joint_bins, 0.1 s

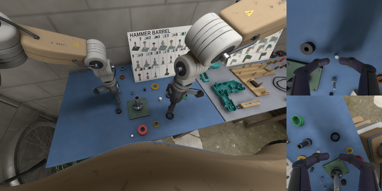R joints 117 18 -112 130 -64 11 44, 283 -158 119, 0 0 -100, -91 41 0, 22, tips 0 -20 130, 0 19 131. L joints 103 5 -124 88 -56 13 18, 403 119 27, 0 -1 -100, 91 42 -1, 21, tips 0 19 130, 0 -19 130. Torso joints 525. Base. Head -6 57. Camera 90 -8 530, 53 -6 -85, -10 -99 0

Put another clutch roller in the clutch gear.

128 128 128 128 128 128 128 44 128 128 128 128 128 128 128 127 128 126 128 129 126 43 128 128 128 128 128 128 128 128 128 128 128 128
